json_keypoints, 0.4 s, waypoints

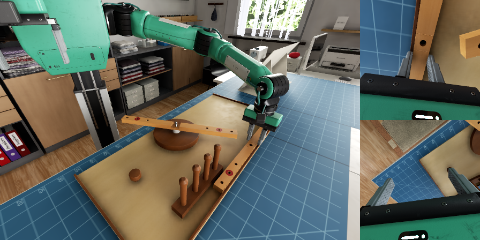R 496 -43 343, 0 0 -100, 0 100 0, 110. L 677 551 37, -1 0 -100, -91 -41 1, 29. Base. Camera 1002 101 440, -76 34 -55, 41 91 0
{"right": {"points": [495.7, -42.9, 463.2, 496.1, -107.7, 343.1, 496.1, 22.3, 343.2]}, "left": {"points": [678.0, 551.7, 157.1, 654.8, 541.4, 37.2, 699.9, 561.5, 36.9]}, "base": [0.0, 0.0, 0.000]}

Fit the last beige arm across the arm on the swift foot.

{"right": {"points": [495.9, -42.6, 463.1, 496.3, -107.5, 343.0, 496.3, 22.5, 343.2]}, "left": {"points": [672.4, 544.8, 278.9, 653.3, 536.4, 159.0, 690.8, 554.0, 158.9]}}
